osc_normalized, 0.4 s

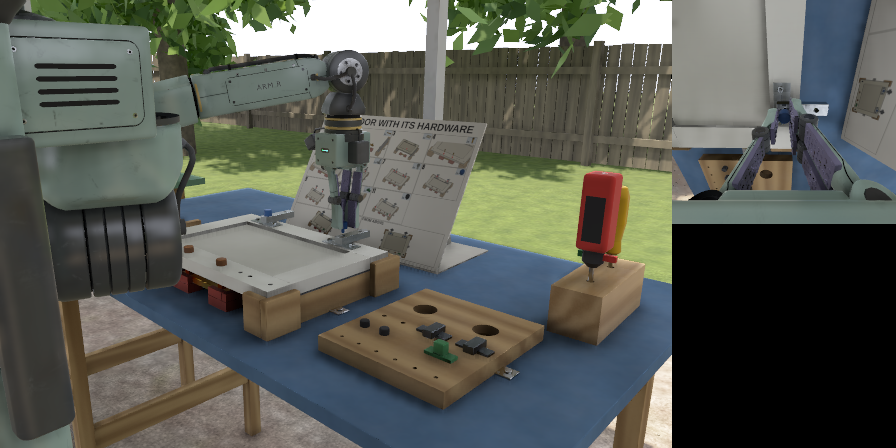R 708 176 114, -1 0 -100, 100 0 -1, 13. Base. Camera 12 -501 360, 69 68 -26, 70 -71 0

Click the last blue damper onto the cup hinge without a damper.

[0.000, -0.001, -0.032, 0.010, -0.010, 0.000, 0.88, 0.000, 0.000, 0.000]
